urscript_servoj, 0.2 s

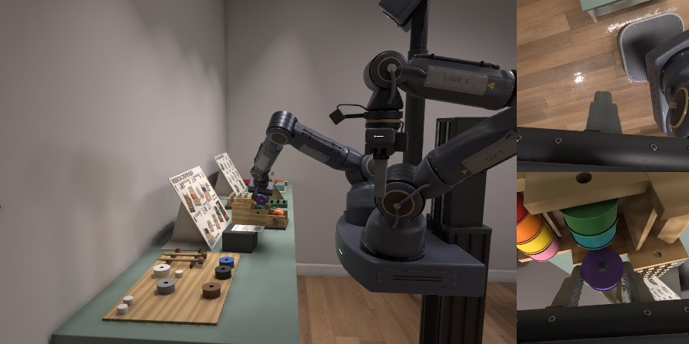R joints -22 69 -77 98 16 18 -109, 459 -531 113, 4 -71 -70, 99 -8 14, 48. L joints -22 -44 -21 122 -35 100 -19, 152 363 322, 0 0 -100, -34 -94 0, 0. Torso joints 541. Base. Camera 325 1040 444, 9 -99 -13, -100 -9 0
servoj([-0.3818, 1.2125, -1.3444, 1.7168, 0.2740, 0.3085, -1.9085]) # right
rq_move(143) # right
servoj([-0.3894, -0.7618, -0.3659, 2.1341, -0.6066, 1.7487, -0.3327]) # left
rq_move(255) # left
set_torso([0.541])
set_base([0.000, 0.000, 0.0000])

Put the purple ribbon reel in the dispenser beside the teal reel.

servoj([-0.3522, 1.2497, -1.3130, 1.7113, 0.2832, 0.2744, -1.8846]) # right
rq_move(165) # right
rq_move(254) # left
set_base([0.000, 0.000, -0.0003])
